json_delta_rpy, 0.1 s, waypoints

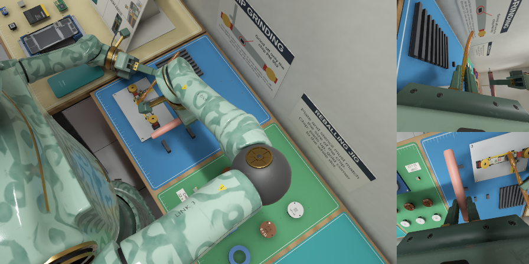R 387 39 142, 7 0 -100, 0 100 0, 19. L 417 230 64, 65 -74 -16, -26 -41 87, 9. Base. Camera 189 -283 990, 23 29 -93, 84 -55 3

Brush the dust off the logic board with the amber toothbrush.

{"right": {"position": {"x": -0.1, "y": 0.8, "z": -0.5}, "rotation": {"roll": 0.0, "pitch": 0.3, "yaw": -0.3}, "grip": 0.00}, "left": {"position": {"x": -9.6, "y": 3.6, "z": -1.1}, "rotation": {"roll": 0.5, "pitch": -0.7, "yaw": 0.2}, "grip": 0.00}, "base": {"forward": 0.0, "left": 0.3, "turn_left": 0.0}}
